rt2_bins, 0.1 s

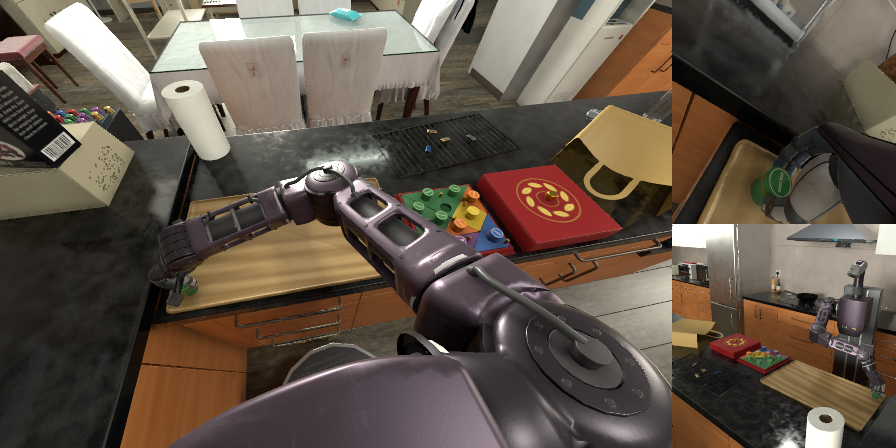R 401 248 37, 0 0 -100, 40 92 0, 26, tips 12 19 104, 20 57 105, 5 57 105, -8 34 53, -18 33 48. Base. Head -19 56. Camera 119 -23 547, 53 -18 -83, -32 -95 0

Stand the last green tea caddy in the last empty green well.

0 128 128 133 128 128 128 220 128 128 128 128 128 128 128 128 128 128 128 127 128 128 127 128 128 128 128 128
